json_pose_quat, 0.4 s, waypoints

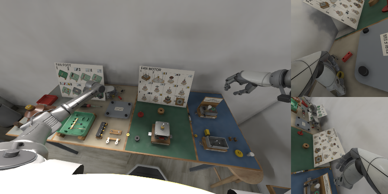R 542 -387 328, 26 -8 -96, 71 69 14, 24, tips 15 30 134, 25 70 135, 7 71 135, -11 44 71. L 688 385 4, 12 9 -99, -71 71 -2, 13, tips 16 -30 122, 18 -71 123, 6 -47 80, -11 -43 72. Base. Head 7 49. Camera 132 10 682, 65 9 -75, 13 -99 0
{"right": {"position": [0.542, -0.387, 0.328], "rotation": [0.138, 0.395, 0.908, 0.018], "gripper": 0.024, "thumb": [0.015, 0.030, 0.134], "index": [0.025, 0.070, 0.135], "middle": [0.007, 0.071, 0.135], "ring": [-0.011, 0.044, 0.071]}, "left": {"position": [0.688, 0.385, 0.004], "rotation": [0.073, -0.381, 0.921, 0.019], "gripper": 0.013, "thumb": [0.016, -0.030, 0.122], "index": [0.018, -0.071, 0.123], "middle": [0.006, -0.047, 0.080], "ring": [-0.011, -0.043, 0.072]}, "base": [0.000, 0.000, 0.000], "head": [0.129, 0.850]}

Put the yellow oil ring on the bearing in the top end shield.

{"right": {"gripper": 0.025}, "left": {"gripper": 0.000, "thumb": [0.017, -0.035, 0.121], "index": [0.018, -0.066, 0.123], "middle": [0.006, -0.047, 0.077], "ring": [-0.011, -0.043, 0.069]}}
